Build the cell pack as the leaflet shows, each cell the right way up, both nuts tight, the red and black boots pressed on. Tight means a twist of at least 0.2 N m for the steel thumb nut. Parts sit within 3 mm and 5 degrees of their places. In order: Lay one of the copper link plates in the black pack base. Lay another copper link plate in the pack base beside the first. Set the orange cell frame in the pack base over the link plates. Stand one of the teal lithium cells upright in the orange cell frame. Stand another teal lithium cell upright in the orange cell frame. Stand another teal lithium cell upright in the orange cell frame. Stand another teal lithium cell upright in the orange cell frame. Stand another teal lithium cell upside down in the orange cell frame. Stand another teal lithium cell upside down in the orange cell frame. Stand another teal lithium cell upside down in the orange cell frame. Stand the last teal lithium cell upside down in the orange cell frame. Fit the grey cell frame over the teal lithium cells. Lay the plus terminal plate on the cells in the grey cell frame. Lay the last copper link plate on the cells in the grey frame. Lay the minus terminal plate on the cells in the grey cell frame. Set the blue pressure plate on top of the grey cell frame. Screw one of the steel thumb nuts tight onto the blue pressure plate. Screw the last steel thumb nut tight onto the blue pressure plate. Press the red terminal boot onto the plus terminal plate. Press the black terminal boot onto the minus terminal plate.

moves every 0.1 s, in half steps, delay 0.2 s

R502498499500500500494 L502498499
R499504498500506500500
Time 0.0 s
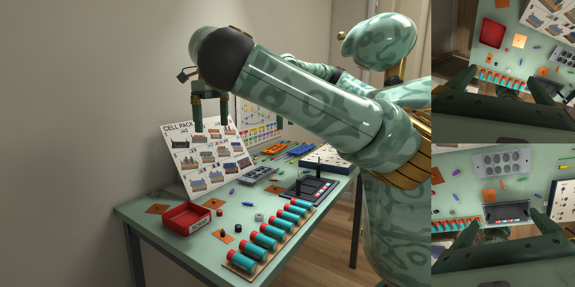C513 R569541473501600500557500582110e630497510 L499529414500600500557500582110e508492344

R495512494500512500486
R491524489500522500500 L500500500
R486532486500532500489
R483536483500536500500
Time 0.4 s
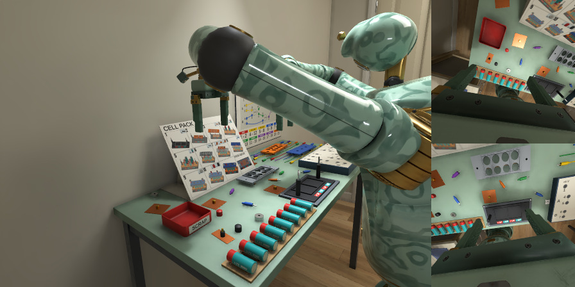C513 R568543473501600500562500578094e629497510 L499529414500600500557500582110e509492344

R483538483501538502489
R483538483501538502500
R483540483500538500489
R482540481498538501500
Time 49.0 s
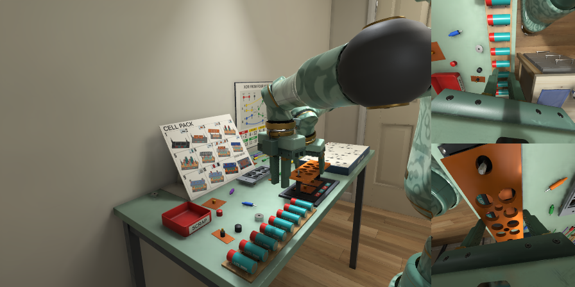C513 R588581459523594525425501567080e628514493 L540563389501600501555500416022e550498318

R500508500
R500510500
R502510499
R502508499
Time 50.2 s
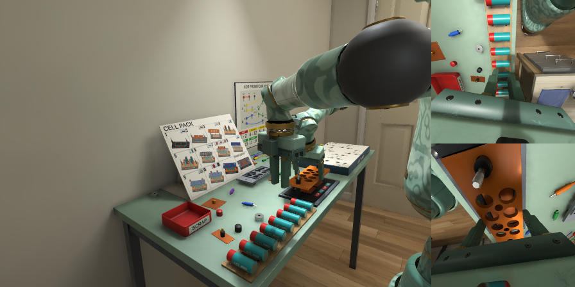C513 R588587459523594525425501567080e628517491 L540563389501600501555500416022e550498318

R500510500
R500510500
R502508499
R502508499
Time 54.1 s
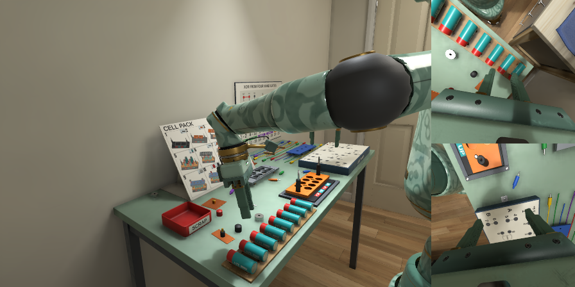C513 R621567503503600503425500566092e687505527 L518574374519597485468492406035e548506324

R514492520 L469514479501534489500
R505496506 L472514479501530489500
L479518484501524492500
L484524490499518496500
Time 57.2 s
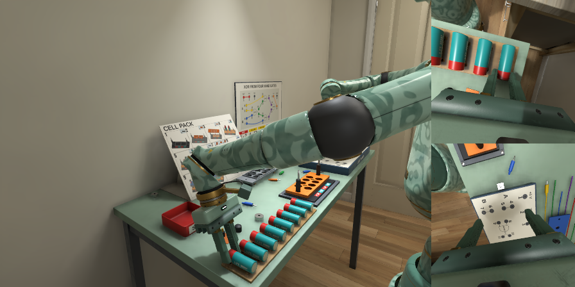C513 R627564511500600500425500566092e698503527 L508594364525594478433500426025e547517335

L527416535503496516500
L537432550505492525500
L544454562507490530500
L551470570509490532500e503480487
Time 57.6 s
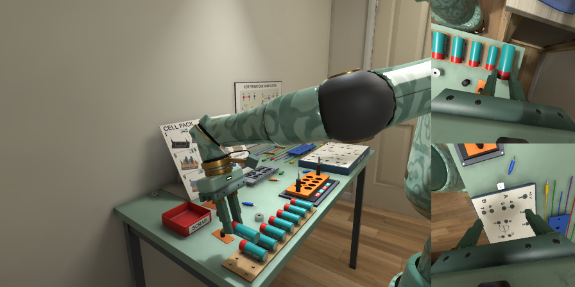C513 R627564511500600500425500566092e698503527 L511578368519596480435497424025e547509327

L552478571508492535500
L552482571508490535500
L552482571510490534500
L550482573513490534500
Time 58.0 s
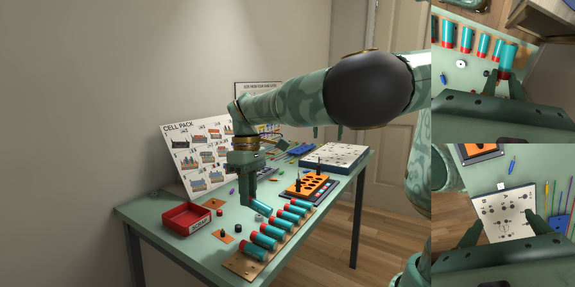C513 R627564511500600500425500566092e698503527 L521570382495599486442486420025e548504323

L549480571513492534500
L552478571513492534500
L552480571514490532500
L552480571515490534500
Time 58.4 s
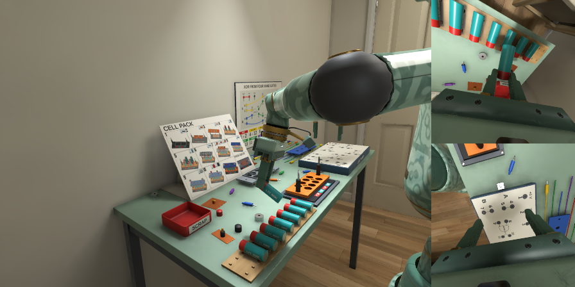C513 R627564511500600500425500566092e698503527 L531566398471595494452480415025e546504330

L552478571515492534500
L552476571517492533500
L552476571517492533500
L552478571519494531500
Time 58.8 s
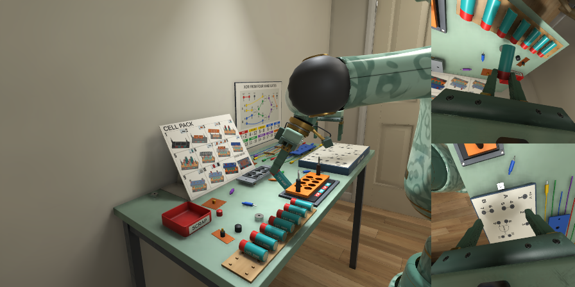C513 R627564511500600500425500566092e698503527 L541563411451587500462479410025e543503347

L552476571520494533500
L553476570520494533500
L554476570521494532500
L553478570521496532500
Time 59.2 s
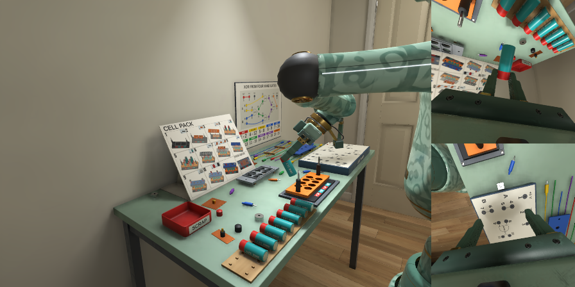C513 R627564511500600500425500566092e698503527 L554557429429570510471484406025e546498372

L552490568520496530500
L551508564519498529500e587494607
L545536554518498524500e582524588
L535560541515498518500e573550569
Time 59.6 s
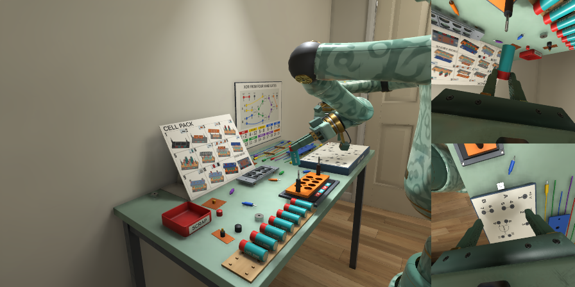C513 R627564512500600500425500566092e698503527 L565553444414549516478493403025e562489399

L521574525509500511500e550566541
L512580511e523576515
L507568502e506570500
L502548499e499560493
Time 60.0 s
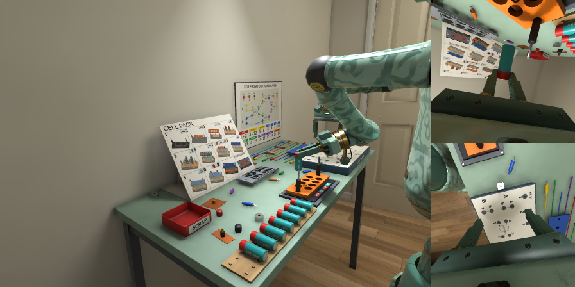C513 R627564512500600500425500566092e698503527 L572564453408534519480500402025e577497414

L500526497e495534491
Le495514494
hold
hold
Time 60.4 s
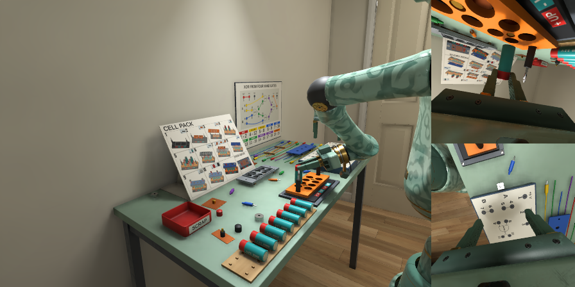C513 R627564512500600500425500566092e698503527 L573575454408534519479500402025e578509414

hold
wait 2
L500500500500498503500
L499504498
L502508499500500503500
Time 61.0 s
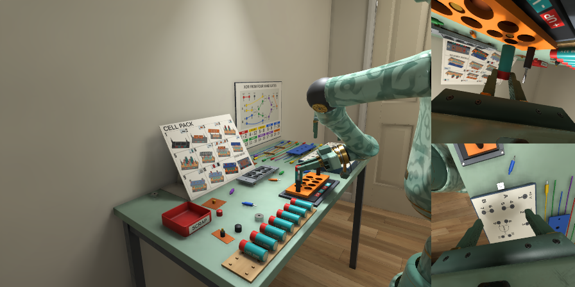C513 R627564512500600500425500566092e698503527 L573575453408535520479500402025e577509413

L500508497
L499506498
L500506500
L500504500
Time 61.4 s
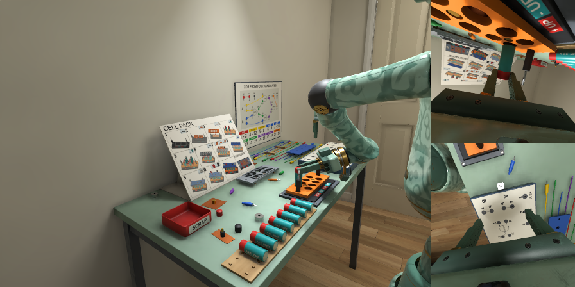C513 R627564512500600500425500566092e698503527 L573577453407533519479499402025e578511414

L502504499
L502504499
L502508499e496518493
L500508500e493526488
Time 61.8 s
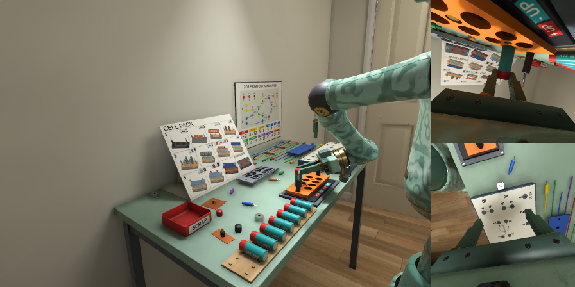C513 R627564512500600500425500566092e698503527 L573578453407533519480499402025e578512414

L499510498e493526488
L500508500e496518493
L502506499e499512496
L502504499
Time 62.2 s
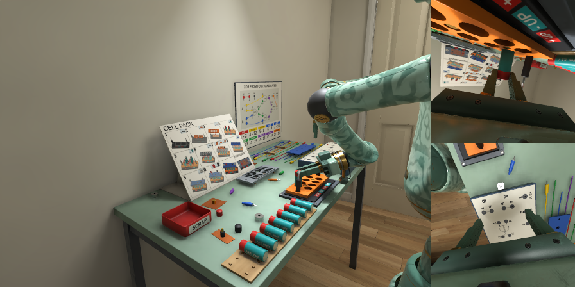C513 R627564512500600500425500566092e698503527 L573580453407533519480499402025e577516412

hold
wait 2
L500500500500500500500
hold
hold
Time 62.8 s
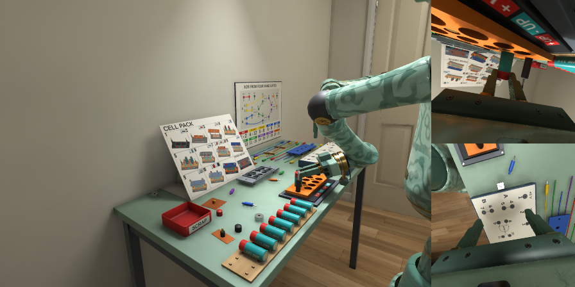C513 R627564512500600500425500566092e698503527 L573581453407532519479499402025e577518411

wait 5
L500500500500500500510
L500500500500500500505
L500494500
L502474499
L500454497
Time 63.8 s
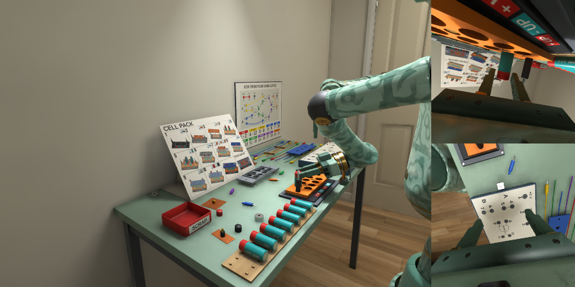C513 R627564512500600500425500566092e698503527 L573581453407533519479499402031e577518411

L496444493497500497500
L491446489495498494500
L483462480490498488500
L477482470485498482500
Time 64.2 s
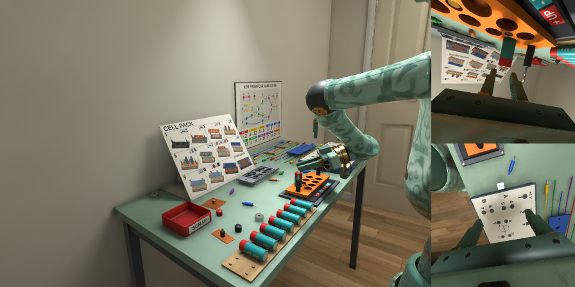C513 R627564512500600500425500566092e698503527 L573573453408534519479498402030e576510412

L470498458481498477500
L466504453480498473503
L465508451478498471500
L465510451478498471500
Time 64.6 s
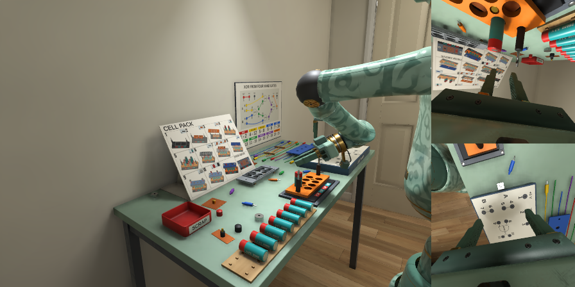C513 R627564512500600500425500566092e698503527 L568568447413547514480491403030e565505404

L466512450479500468500
L466512450479502468500
L466512450480502470500
L467510452480502470500
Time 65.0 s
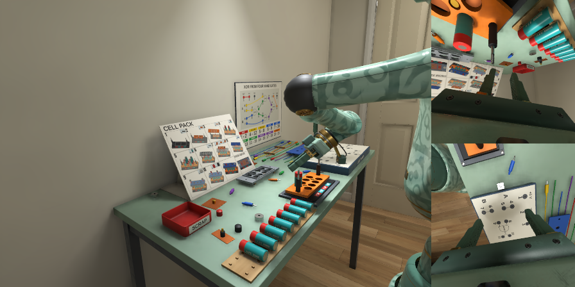C513 R627564512500600500425500566092e698503527 L561570438423564505478481404033e553508387

L469510450480502467500
L469510450483502467500
L469510450483504467500
L467510452483506467503
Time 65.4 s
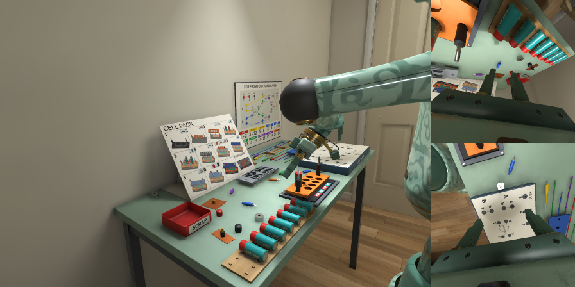C513 R627564512500600500425500566092e698503527 L553573426443582493470471409033e547511371

L467510452485506466500
L469510450485504466500
L470508452486504468500
L470506452487506466500
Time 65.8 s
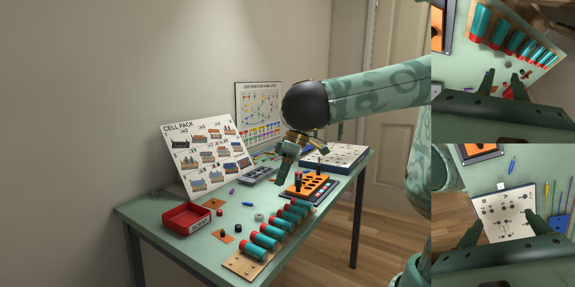C513 R627564512500600500425500566092e698503527 L546575416464592484460469414036e545512357

L470506452489506465500
L470506452489506465500
L469506453489506465500
L469506453490506464500
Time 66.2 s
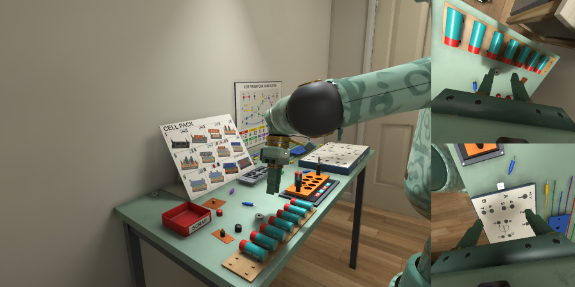C513 R627564512500600500425500566092e698503527 L539577405487596475449472419036e544512348

L470504452492504465500
L469504450492504465500
L469504453493506464500
L470504455496506464500
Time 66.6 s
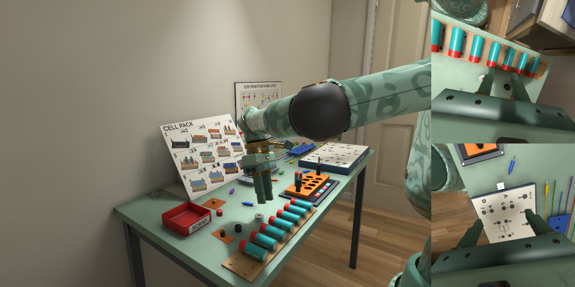C513 R627564512500600500425500566092e698503527 L532579395512594468440481423036e545513345

L472502458497504469500
L476504462495502473500
L484512474496502480500
L490522485498502488500
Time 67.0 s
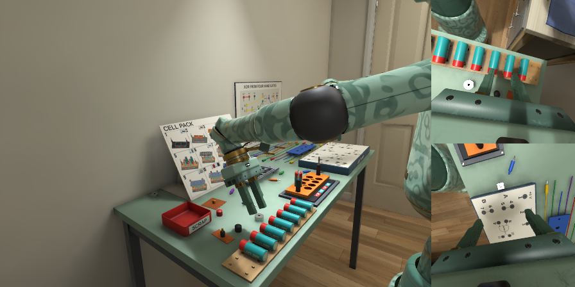C513 R627564512500600500425500566092e698503527 L526580385534587464434495425036e545514347

L495530494
L497532497
L500520500
hold
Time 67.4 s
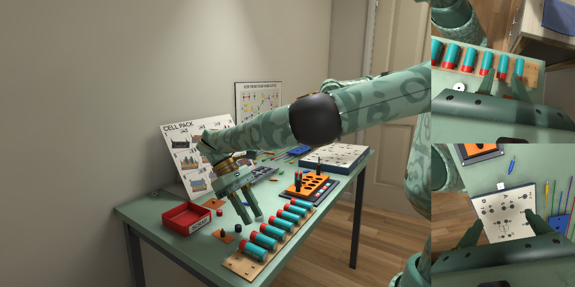C513 R627564512500600500425500566092e698503527 L523584382543582462433501426036e546517351

L502500499
hold
hold
L500500500
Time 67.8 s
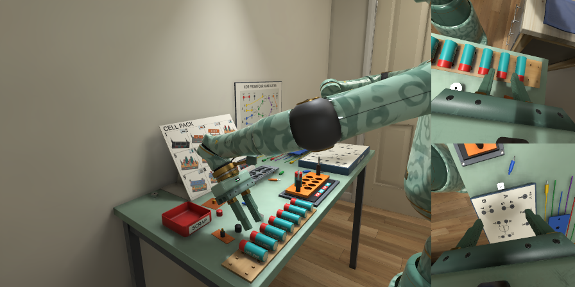C513 R627564512500600500425500566092e698503527 L523587382543582461433500426036e546519352

L502514499
L502528499500498500500
L502534499
L503530500
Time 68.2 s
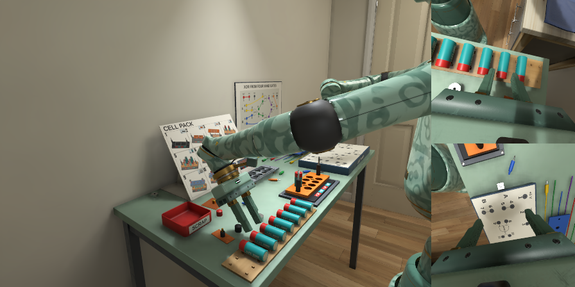C513 R627564512500600500425500566092e698503527 L523588382542582462433500426036e546520352

L503526500
L500522500
hold
L502504499
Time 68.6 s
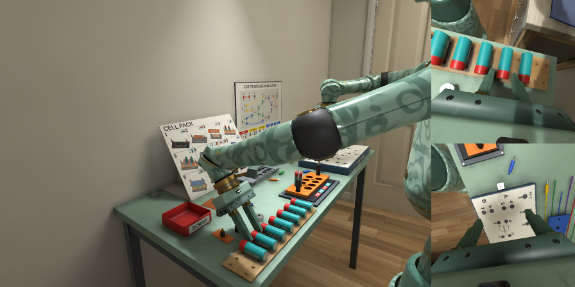C513 R627564511500600500425500566092e698503527 L523595382543582462433500425036e548524355

hold
hold
hold
L500498500500500500464
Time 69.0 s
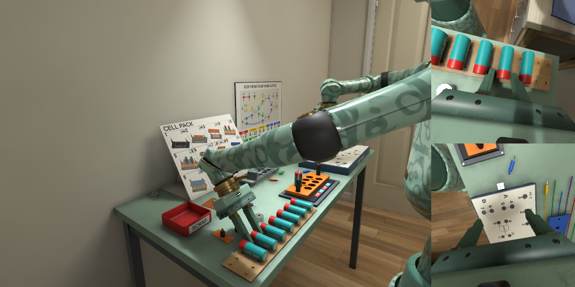C513 R627564511500600500425500566092e698503527 L523596381543582462433500425036e548525355

hold
hold
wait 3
L500476500
L501450502
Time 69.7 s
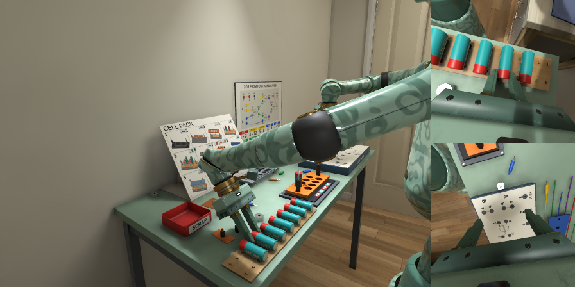C513 R627564512500600500425500566092e698503527 L523596381543582462433500425025e548525355

L507424505501500504500
L513412513504500507500
L523418525507498515500
L534436537511496522500
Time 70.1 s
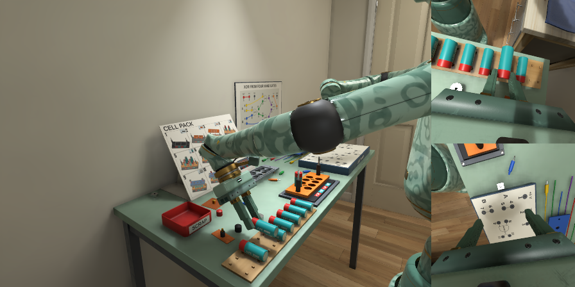C513 R627564512500600500425500566092e698503527 L524585382540583463433499426025e546520351

L541458546515496527500
L547474552517496530500
L548486554517496533500
L546488555517496533500
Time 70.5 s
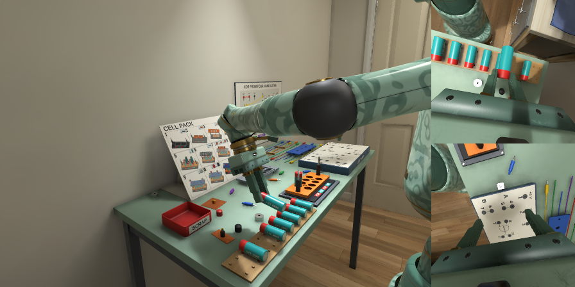C513 R627564511500600500425500566092e698503527 L531573391526592472435494424025e545511341

L546486555519496531500
L546486555521496532500
L546486555520496530500
L546484555519496531500
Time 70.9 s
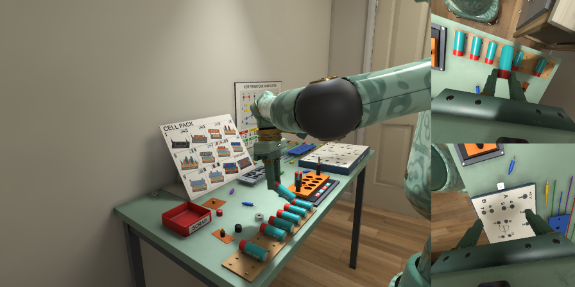C513 R627564512500600500425500566092e698503527 L541570403502599485440489421025e545511339

L546482555520496533500
L546484555521496532500
L546482555522496529500
L546482555522496529500
